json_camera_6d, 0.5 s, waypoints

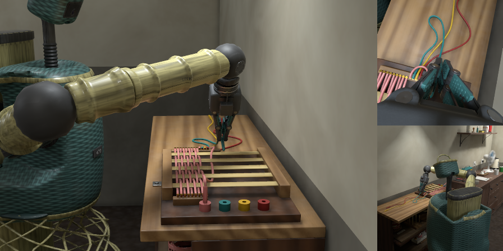R 93 16 1322, -2 76 65, 100 -1 5, 4. Base. Camera 432, 0 -97 -26
{"arm": {"position": [0.093, 0.016, 1.322], "rotation": [-0.044, -0.646, 0.762, 0.999, -0.010, 0.049], "gripper": 0.004}, "base": [0.000, 0.000, 0.000]}

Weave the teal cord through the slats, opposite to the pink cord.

{"arm": {"position": [0.094, 0.014, 1.314], "rotation": [-0.057, -0.775, 0.629, 0.998, -0.023, 0.063], "gripper": 0.002}, "base": [0.000, 0.000, 0.000]}
